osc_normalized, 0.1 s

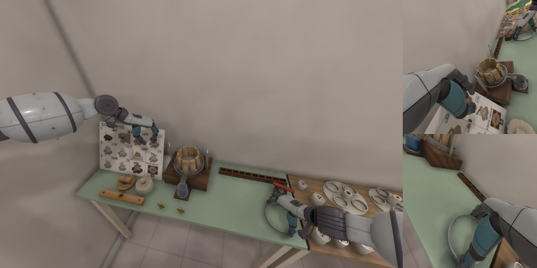R 488 -327 20, 0 1 -100, 94 35 0, 119, tips 21 -16 150, 30 131 153, 6 131 154. L 682 338 263, 1 0 -100, -62 78 0, 20, tips 22 -38 153, 33 -78 154, 9 -78 155. Base. Head 6 38. Camera 156 9 745, 78 8 -62, 11 -99 0

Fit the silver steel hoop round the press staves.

[-0.001, 0.001, 0.017, 0.000, 0.000, 0.000, -0.88, 0.000, 0.000, 0.000, 0.000, 0.000, 0.000, 0.000, 0.000, 0.000, 0.000, 0.000, 0.000, 0.000, 0.000, 0.000, 0.66, 0.000, 0.000, 0.000, 0.000, 0.000, 0.000, 0.000, 0.000, 0.000, 0.000, 0.000, 0.000, 0.000, 0.000]
